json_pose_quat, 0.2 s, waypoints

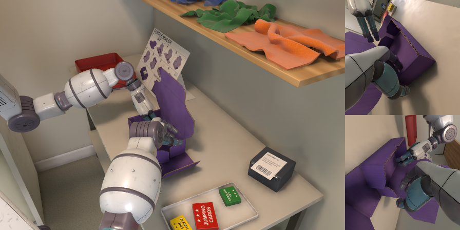R 633 14 105, 76 1 -65, 1 100 3, 29, tips 21 33 153, 31 82 154, 6 83 155. L 631 242 37, 40 12 -91, -2 99 12, 43, tips 21 -26 153, 30 -91 154, 6 -87 154. Base. Camera 264 -706 779, 36 73 -58, 89 -45 -1
{"right": {"position": [0.633, 0.014, 0.105], "rotation": [0.418, 0.008, 0.908, 0.011], "gripper": 0.029, "thumb": [0.021, 0.033, 0.153], "index": [0.031, 0.082, 0.154], "middle": [0.006, 0.083, 0.155]}, "left": {"position": [0.631, 0.242, 0.037], "rotation": [0.205, 0.003, 0.977, 0.060], "gripper": 0.043, "thumb": [0.021, -0.026, 0.153], "index": [0.030, -0.091, 0.154], "middle": [0.006, -0.087, 0.154]}, "base": [0.000, 0.000, 0.000]}

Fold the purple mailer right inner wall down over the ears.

{"right": {"position": [0.633, -0.041, 0.100], "rotation": [0.325, -0.009, 0.942, 0.080], "gripper": 0.032, "index": [0.030, 0.084, 0.154], "middle": [0.005, 0.084, 0.154]}, "left": {"position": [0.622, 0.239, 0.031], "rotation": [0.025, 0.011, 0.996, 0.089], "gripper": 0.051, "thumb": [0.021, -0.022, 0.153], "index": [0.030, -0.093, 0.154], "middle": [0.006, -0.093, 0.154]}, "base": [0.000, 0.000, -0.001]}
